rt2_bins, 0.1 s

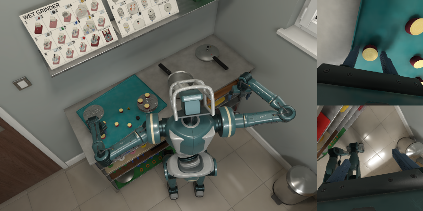R 275 -367 194, 0 0 -100, 0 -100 0, 110. L 178 600 23, 0 0 -100, 67 -74 0, 54. Base. Camera -614 140 1498, 57 2 -82, -7 -100 -7

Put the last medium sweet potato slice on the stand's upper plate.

0 128 128 128 128 128 128 0 128 128 128 128 128 129 173 128 128 128
